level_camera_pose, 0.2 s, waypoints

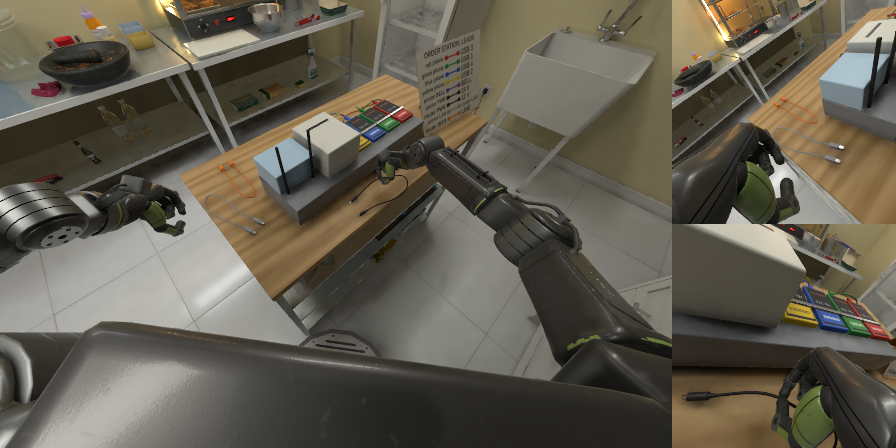R 149 554 543, -18 98 -5, -24 0 97, 0, tips 18 35 106, 19 49 108, 7 45 63, -10 43 56, -22 42 51. L -332 409 275, 24 97 7, 31 0 -95, 9, tips 18 -30 106, 18 -64 108, 6 -43 74, -10 -40 66, -22 -40 59. Base. Head 7 57. Camera 604, 0 84 55, 100 0 0
R537639386482598495476500597000t500500500i500500500m500500500r500500500l500500500 L417602319524597507531500405009t500500500i500500500m500500500r500500500l500500500 B500500500 E500500

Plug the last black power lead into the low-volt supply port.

R537639386481598495476500597001t500505498i501494496m499500501r500500499l500500501 L417602319524597507531499405009
